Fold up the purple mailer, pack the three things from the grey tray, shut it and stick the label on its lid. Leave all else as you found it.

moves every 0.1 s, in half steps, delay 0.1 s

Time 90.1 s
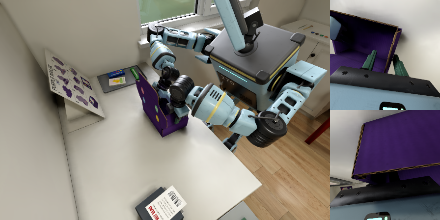C547 R478672423448583478546505412021e486605505 L509651383490597520547522414046e581616337

L533450431488500494500
L543476414490500492500
L550492404490500492500
L550496404490500492500
L550496402488500492500e555486466
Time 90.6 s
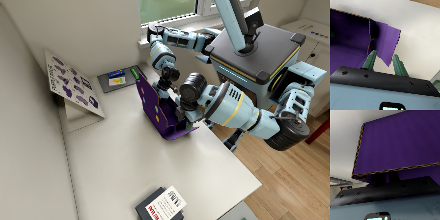C547 R478672423448583478546505412021e486605505 L522642359496600508548509413046e593609327

L548500404488500494500e557476468
L543516414490500494500e553484472
L535538430494500494500
L520562459496500496500
L507574484
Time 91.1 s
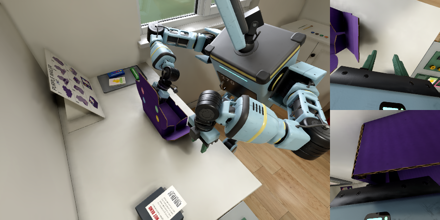C547 R478672423448583478546505412021e486605505 L532647340500600501549501413046e604607321

L500560496
L500538500
L498518500
hold
hold
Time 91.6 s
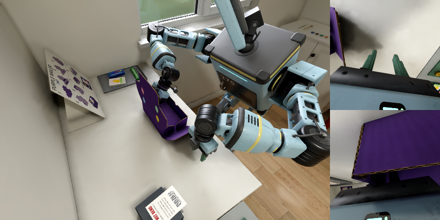C547 R478672423448583478546505412021e486605505 L532658339500600500548500413046e606613319

hold
L491498516
L483496535
L474492553
L468490561498500502500
L464482562494500508500e463482524
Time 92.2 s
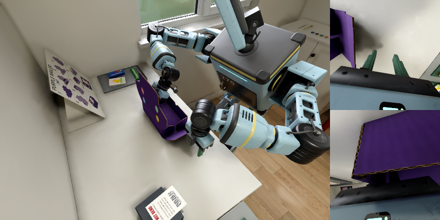C547 R478672423448583478546505412021e486605505 L529657346500600500548500413046e602613322

L460474558491500516500e471478521
L456470556487500527500e477476517
L452472556481500535500
L448476554478500541500
L446484556478502541500
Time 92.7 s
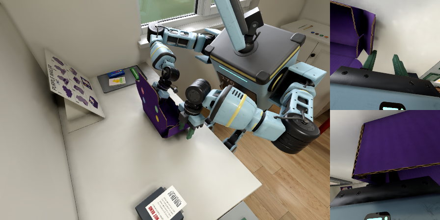C547 R478672423448582478546505412021e486605505 L517649363478597487549500413045e593606328

L444498558478502541500
L446514554478500539500
L458532548485500527500
L472548541
L483564525
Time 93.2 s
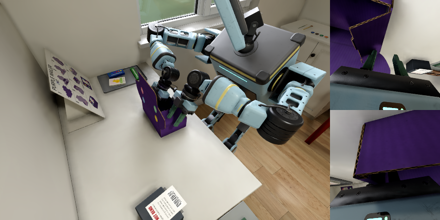C547 R478672423448583478546505411021e486605505 L505651377451582472549500413046e584607336

L490572510500502500500
L500568498
L504558492
L505546486
L506536488
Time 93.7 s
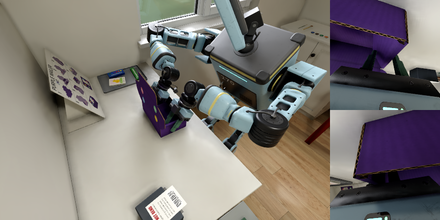C547 R478672423448583478546505411021e486605505 L504666379450582472548500412046e582615336

L504522492
L502508494
hold
hold
R500508500 L502504494500498498460
R500506500 L502502494500498498460
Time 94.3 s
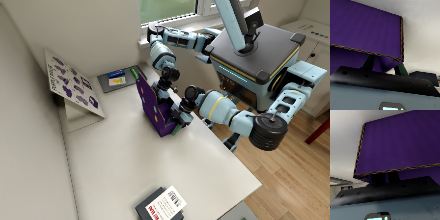C547 R478672423448583478546505411021e486605505 L505670378449582473548501412047e583617335

R498506500 L502500492498498498460
L500500488496498498472
L500502492
hold
L498502498
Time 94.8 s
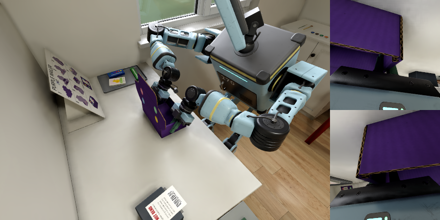C547 R478671422448582478546506411020e486605505 L505670378450582472548500412009e583617335

hold
L498502498500500500500
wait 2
L500502494488498492511
L502502490477498487500
L504506488473500485500
